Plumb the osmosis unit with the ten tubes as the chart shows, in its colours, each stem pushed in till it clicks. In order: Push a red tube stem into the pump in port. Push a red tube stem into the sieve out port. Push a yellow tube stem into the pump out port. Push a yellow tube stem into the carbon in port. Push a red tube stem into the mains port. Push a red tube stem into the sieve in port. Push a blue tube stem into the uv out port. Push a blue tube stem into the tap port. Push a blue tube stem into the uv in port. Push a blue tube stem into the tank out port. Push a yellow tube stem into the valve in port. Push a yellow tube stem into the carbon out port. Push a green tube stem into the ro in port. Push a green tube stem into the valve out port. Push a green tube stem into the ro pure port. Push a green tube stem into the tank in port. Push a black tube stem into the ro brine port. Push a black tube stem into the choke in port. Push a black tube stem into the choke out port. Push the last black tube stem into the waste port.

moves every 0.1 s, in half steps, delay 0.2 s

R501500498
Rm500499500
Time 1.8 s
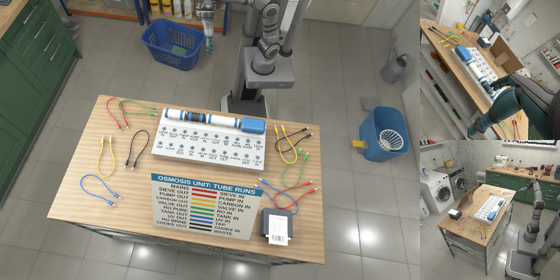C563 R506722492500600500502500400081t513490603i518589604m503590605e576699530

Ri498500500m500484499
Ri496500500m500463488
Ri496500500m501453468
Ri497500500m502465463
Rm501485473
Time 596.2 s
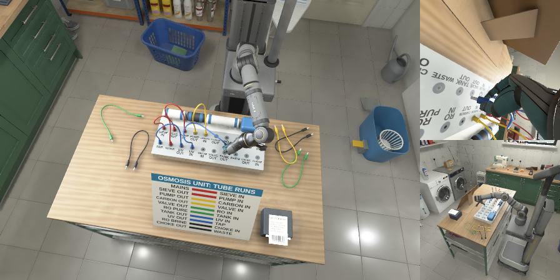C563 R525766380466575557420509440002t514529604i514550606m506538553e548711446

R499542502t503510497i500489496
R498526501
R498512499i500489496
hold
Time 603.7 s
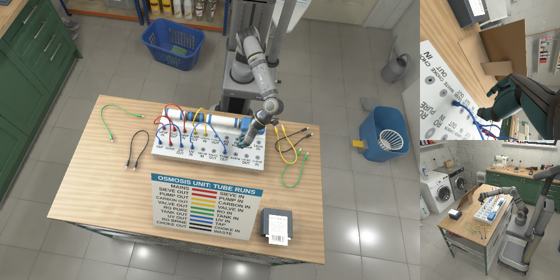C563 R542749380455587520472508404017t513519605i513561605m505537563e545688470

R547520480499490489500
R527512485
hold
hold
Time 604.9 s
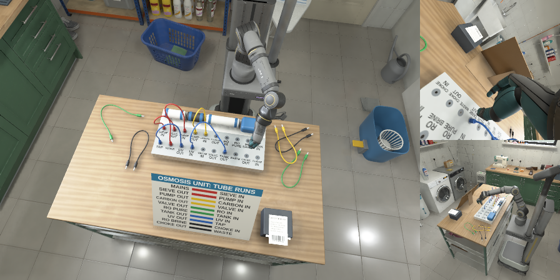C563 R548744376484598511465505407018t513519605i513561605m505537563e543688472

R456432494467540455500
R458434494466538457500
R460438495464538457500
R459442497462536458500
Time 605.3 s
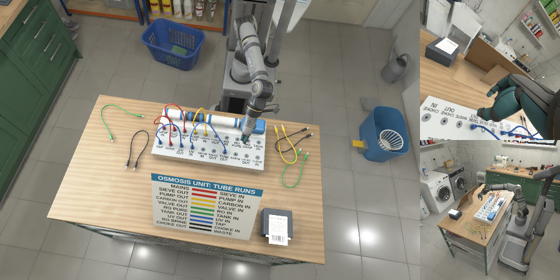C563 R542732374512599492443500418018t513519605i513561605m505537563e542685479

R463444498461534460500
R468452497464530465500
R474458497469526470500
R480470496476520476500
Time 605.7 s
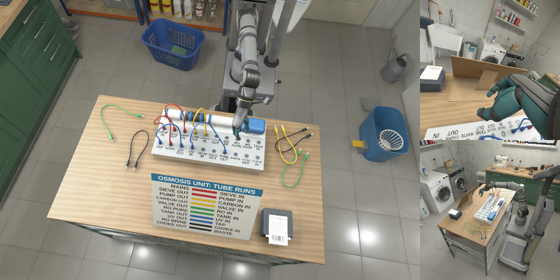C563 R536721372531589466427499432018t513519605i513561605m505537563e544682486

R484478498480516482500
R490488499
hold
hold
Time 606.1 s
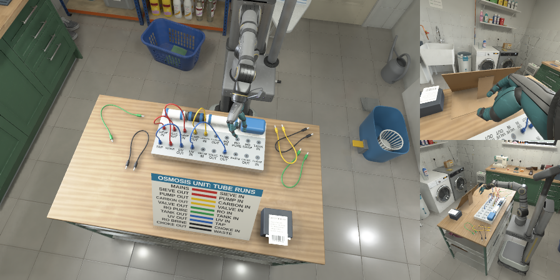C563 R533716371537579451420500440018t513519605i513561605m505537563e547681490

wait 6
R499500498 B501504500
B503515500
B506526500
B507531500
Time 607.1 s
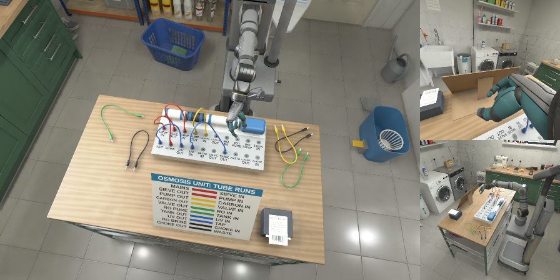C563 R533716371537579451420500440018t513519605i513561605m505537563e549681489

B505523500
hold
hold
R491500504
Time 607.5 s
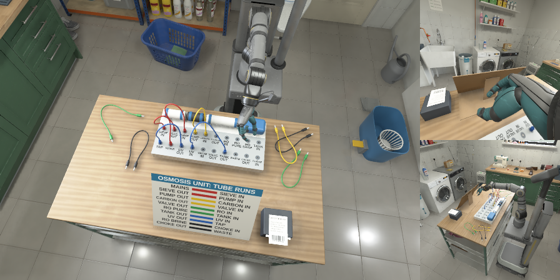C563 R545717367536579451420500440018t513519605i513561605m505537563e557681485

hold
hold
hold
hold
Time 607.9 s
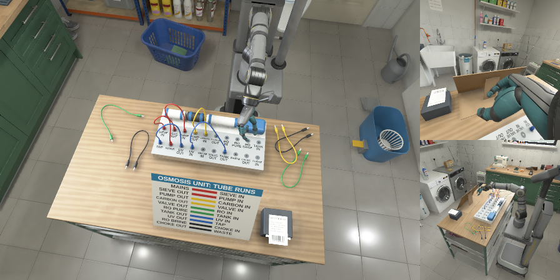C563 R544717367537579451420500440018t513519605i513561605m505537563e557681486

R513508514
R531520532
R553538556
R565550572502498501500
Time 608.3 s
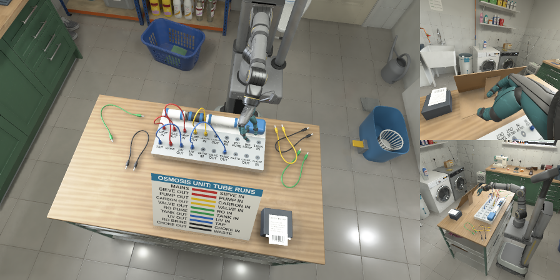C563 R546718369537579451420500440018t513519605i513561605m505537563e560680488

R570562582504494499500
R570566584507486498500
R565570585511474497500
R561572584517462499500
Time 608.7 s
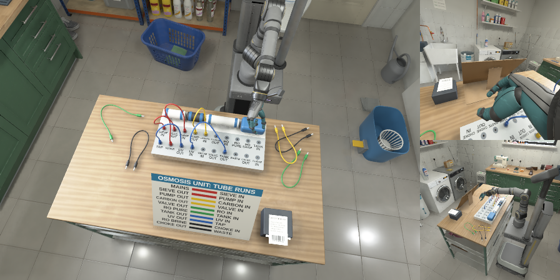C563 R558728383538579453422501438017t513519605i513561605m505537563e574680499

R557572578519448499500
R553570571521440500500
R548564559518434501500
R544558550518432503500
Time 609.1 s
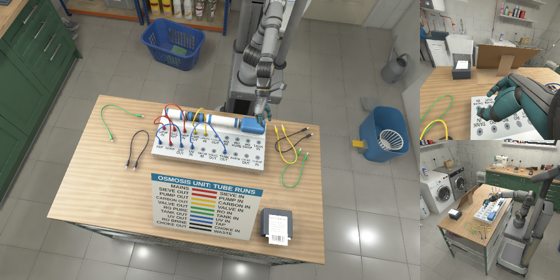C563 R569740398549583472441508419017t513519605i513561605m505537563e573681508

R540552541516432502500
R540548536513432504500
R537544529512432503500
R539540524510432503500
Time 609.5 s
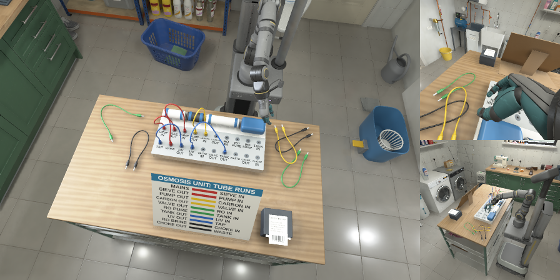C563 R576750408553585501478515404017t513519605i513561605m505537563e567680505

R539538517510432503500
R542538514510432503500
R541536510508432502500
R543534504508432500500
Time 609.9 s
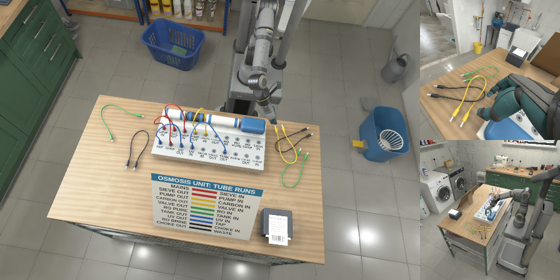C563 R583757412544585527518521404017t513519605i513561605m505537563e564679495

R543530496509434498500
R543528489509434496500
R542524483510434494500
R540522478510434493500
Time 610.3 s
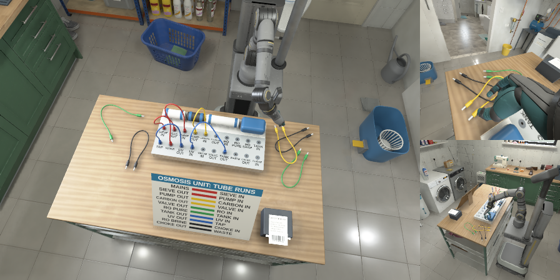C563 R591763413529583547555525420017t513519605i513561605m505537563e562682480

R541520474511436491500
R539520474512436489500
R538520475513436485500
R536522475516438482500
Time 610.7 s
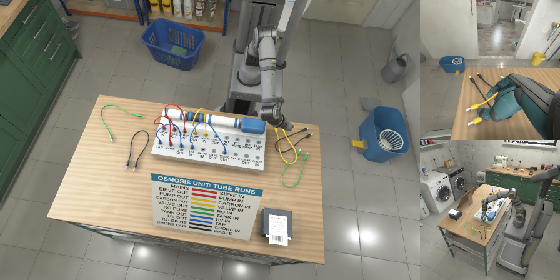C563 R598767409511579560583526451017t513519605i513561605m505537563e561690462

R536522477517440478500
R533524480517442476500
R527530487518442472500
R519536493519446470500
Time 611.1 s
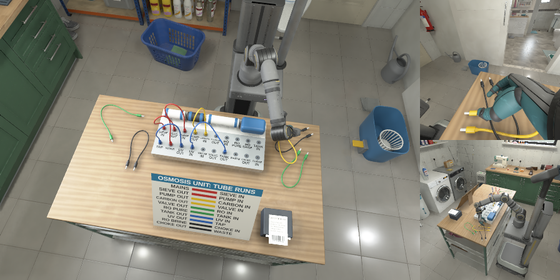C563 R604770406496572569598518488017t513519605i513561605m505537563e564706446

R510544503518458474500
R502550509512472480500
R496550513
R494546513
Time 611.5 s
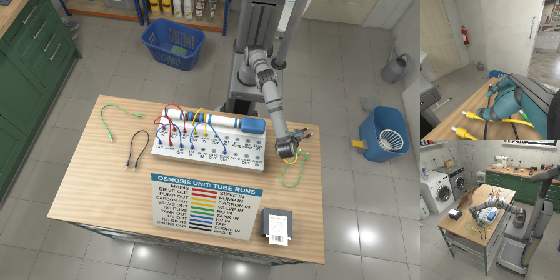C563 R606778406486566574599502517017t513519605i513561605m505537563e567723436

R495530509500500500500
hold
hold
hold
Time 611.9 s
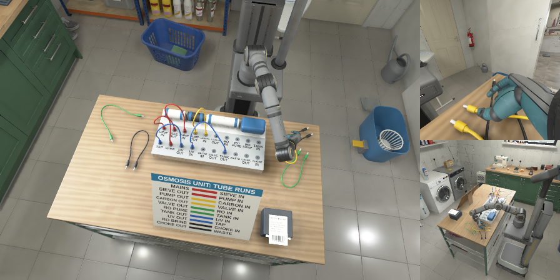C563 R605784407486566574598500519017t513519605i513561605m505537563e567726435

hold
hold
R499498502
R499496502
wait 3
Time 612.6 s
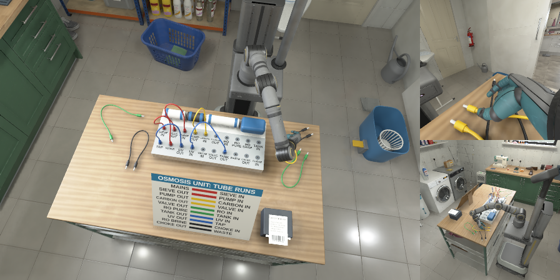C563 R605784407486566574598500519017t513519605i513561605m505537563e567725435

R493514523504502501500
R490530543506504502500
R487540552
R490540543
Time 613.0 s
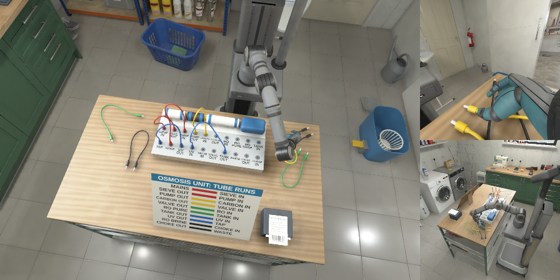C563 R605786411486564576598500518017t513519605i513561605m505537563e566723436

R492536527
R495530517
R498522508
R499516504
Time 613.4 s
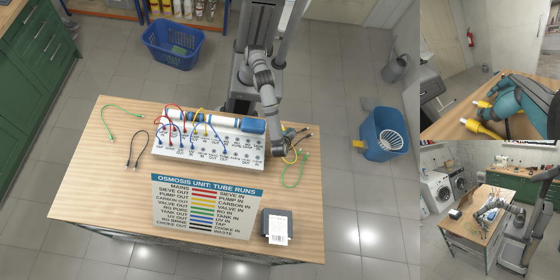C563 R604792417487563576599500517017t513519605i513561605m505537563e564722437

hold
hold
hold
Rt498506499i499496500
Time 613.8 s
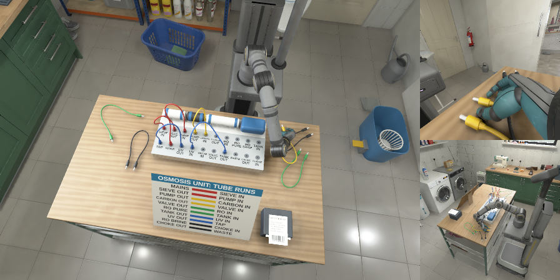C563 R604794417487563576599500517018t514519605i514560605m505537563e564723436

hold
R498504501500500500500
Rt499504500i499495500
hold
Rt499503500i499494499
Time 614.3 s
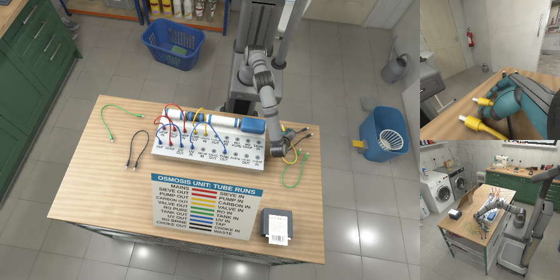C563 R604794417487563576599500517012t514524604i513559606m505537563e564723436

Rt499504500i500493499
Rt499504500
Rt499504500
Rt499504500i500495500
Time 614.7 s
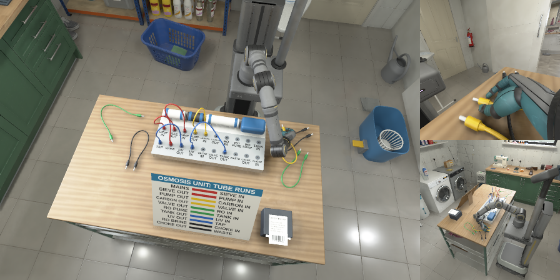C563 R604794417487563576599500517007t514527605i513555606m505537563e564723436

Rt499505500i500495500
Rt499505500i500494500
Rt499505498i500494498
Rt500513495i502486495m500500498
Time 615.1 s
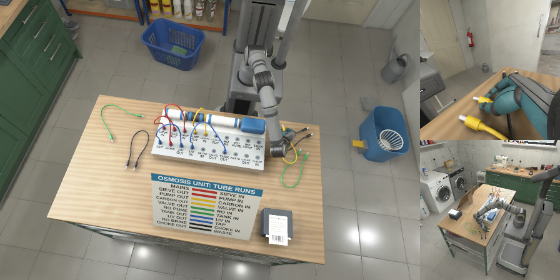C563 R604794417487563576599500517003t514530605i514553606m505537563e564723436

Rt501520490i503478490m500500497
Rt501522490i503477490
Rm500500497
hold
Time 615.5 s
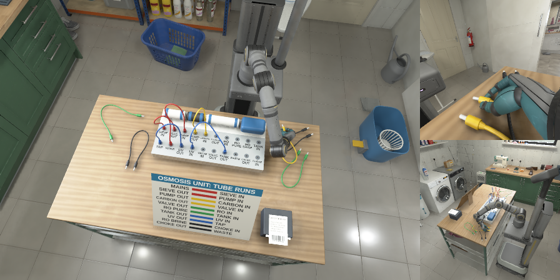C563 R604794417487563576599500517000t515532604i515552606m505537560e564723436

Rm500500497
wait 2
R498488499m500500498
R498472499
R499446498
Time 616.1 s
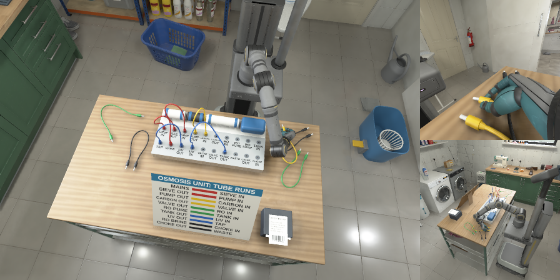C563 R604794417487563576599500517000t514531604i514552605m505537556e564722436

R501426496500502500500t502515495i502483494m500500498
R501408490504508499500t501509497i501489496m500500498
R503400482508518500500
R503396474513528499500m500501499
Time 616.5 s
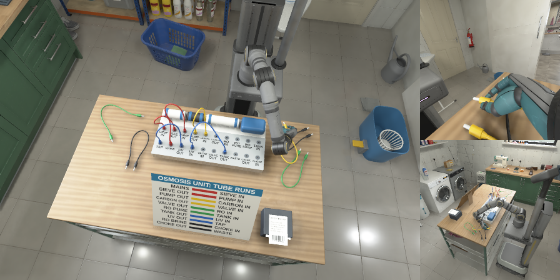C563 R604783416488563576599500515001t513531604i513552605m506537554e563716439

R505398468516534501500t502513496i502487496
R507400462517538499500t502516494i502485495
R508402459517540499500t502518493i503483494
R511402455515544498500t502519492i503481492
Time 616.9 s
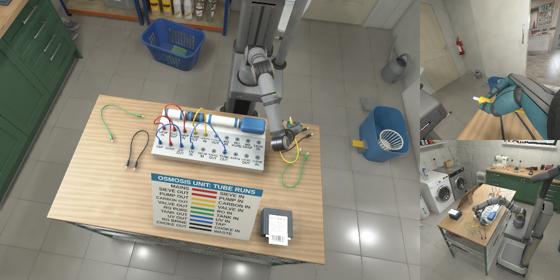C563 R605764411503557582600500497002t514531604i513552605m506538553e561711442

R511402455514546496500t503521491i504479491
R513404454512548495500t503522490i505478490
R513406454510548494500i504478490
R514406452510548494500
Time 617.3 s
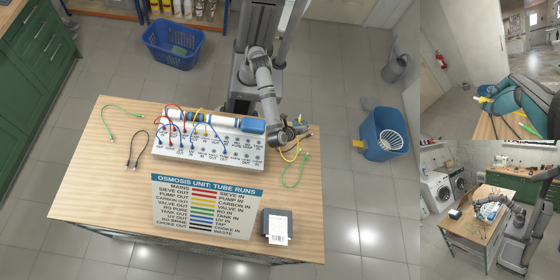C563 R608747403526549583595500470001t514531604i513551605m506538553e558706445

R512406451510548494500
R508406450510548494500
R503406451508550494500
R499406452506554493500
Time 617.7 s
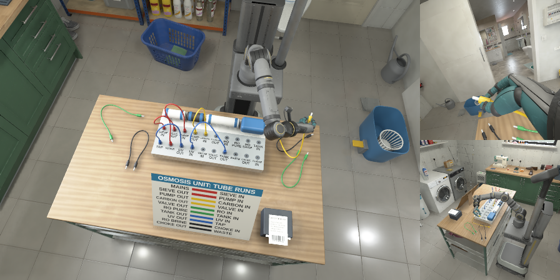C563 R612730394551544575583500444001t514531604i515551605m506538553e557701450

R494406455504560495500
R489408457504566495500
R485408458502568494500
R478410459501568496500
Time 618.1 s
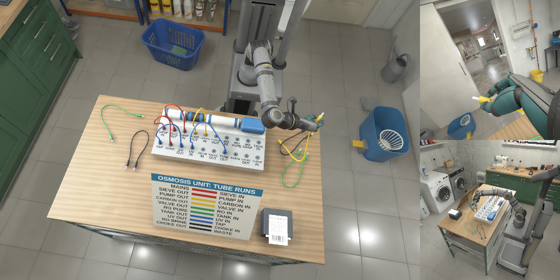C563 R612714385574540554559500419001t513531604i515551605m506538553e556693459

R474410459501566496500
R467412464501566496500
R459416468501566496500
R455426475501566498500t505522490
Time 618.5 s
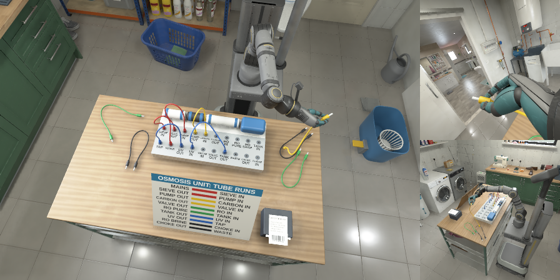C563 R609698377591537520521500402001t513531604i515551605m506538553e558685471

R454436481498568499500
R449446488498568499500
R446452493498568499500
R441456496500566500500
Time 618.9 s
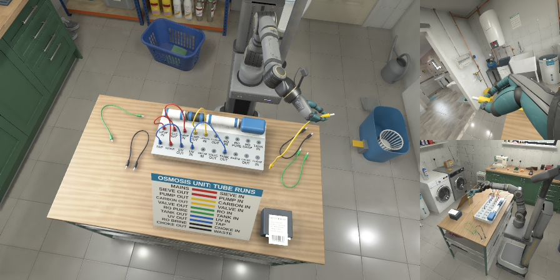C563 R601686372592535482481500402001t514531604i515551605m506538553e562681484

R440460498500566500500
R438464499500566500500
R437466501498568499500
R435470502498568501500
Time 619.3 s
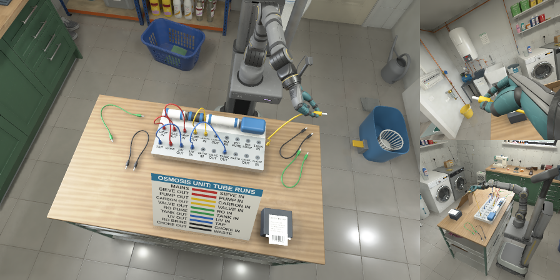C563 R590678370578535448444501417001t514531604i515551605m506538553e565679494

R434472504498566501500
R430476505499566502500
R427480506500568500500
R423484507500570500500
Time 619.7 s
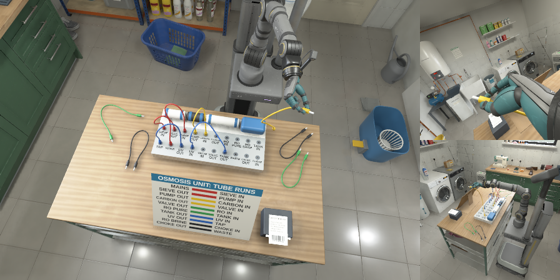C563 R578673370552534421416500445001t515531604i515551605m506538553e569679498

R423486507499570502500
R423486509499570502500
R424488510499568502500
R430490511498562499500
